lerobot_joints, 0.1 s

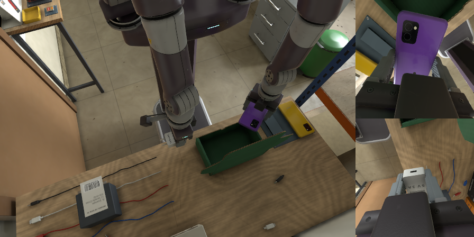R joints -11 36 23 101 -11 21 -72, 428 -133 1021, 0 -7 -100, 100 5 -1, 41. L joints 0 44 32 102 -1 2 -48, 381 188 933, 0 0 -100, -75 -66 0, 74. Torso joints 885. Base. Camera 663 -179 1629, -44 9 -90, 27 96 -3
{"right_j1.pos": -11.0, "right_j2.pos": 36.4, "right_j3.pos": 22.9, "right_j4.pos": 100.8, "right_j5.pos": -10.9, "right_j6.pos": 21.1, "right_j7.pos": -71.9, "right_grip.pos": 43, "left_j1.pos": -0.2, "left_j2.pos": 44.4, "left_j3.pos": 31.6, "left_j4.pos": 102.0, "left_j5.pos": -0.9, "left_j6.pos": 1.7, "left_j7.pos": -47.9, "left_grip.pos": 79, "t1.pos": 885.4, "forward.pos": 0.0, "left.pos": 0.0, "turn_left.pos": 0.0}

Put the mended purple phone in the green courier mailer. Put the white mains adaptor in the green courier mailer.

{"right_j1.pos": -10.6, "right_j2.pos": 36.6, "right_j3.pos": 23.7, "right_j4.pos": 101.3, "right_j5.pos": -11.8, "right_j6.pos": 19.6, "right_j7.pos": -72.8, "right_grip.pos": 33, "left_j1.pos": -3.9, "left_j2.pos": 45.9, "left_j3.pos": 29.9, "left_j4.pos": 99.1, "left_j5.pos": -1.9, "left_j6.pos": 4.4, "left_j7.pos": -51.9, "left_grip.pos": 68, "t1.pos": 885.5, "forward.pos": 0.0, "left.pos": 0.0, "turn_left.pos": 0.0}
